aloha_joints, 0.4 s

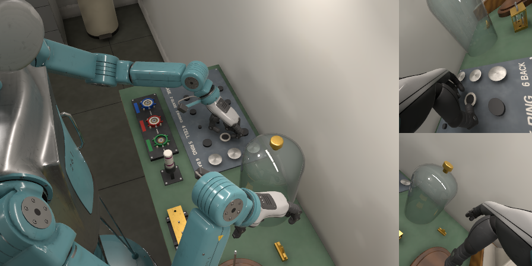R joints 36 32 -7 125 32 -109 24, 478 -284 218, 0 0 -100, 100 0 0, 96, tips 15 -12 123, 21 106 124, 4 106 125. L joints 43 22 -41 81 46 -61 -13, 554 111 18, 0 0 -100, -71 71 0, 21, tips 17 -21 107, 17 -72 108, 6 -43 74. Torso joints 324. Base. Camera 261 -584 955, 18 61 -77, 94 -33 -4
[0.748, 0.376, -0.716, 1.410, 0.809, -1.071, -0.233, 0.22, 0.017, -0.021, 0.107, 0.017, -0.072, 0.108, 0.006, -0.043, 0.074, 0.626, 0.559, -0.126, 2.186, 0.562, -1.902, 0.427, 1.00, 0.015, -0.012, 0.123, 0.021, 0.106, 0.124, 0.004, 0.106, 0.125, 0.324, 0.000, 0.000, 0.000]

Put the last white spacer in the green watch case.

[0.740, 0.377, -0.716, 1.405, 0.805, -1.058, -0.236, 0.23, 0.017, -0.021, 0.107, 0.016, -0.072, 0.108, 0.006, -0.043, 0.074, 0.626, 0.558, -0.125, 2.186, 0.563, -1.901, 0.427, 1.00, 0.015, -0.012, 0.123, 0.021, 0.106, 0.124, 0.004, 0.106, 0.125, 0.325, 0.000, 0.000, 0.000]
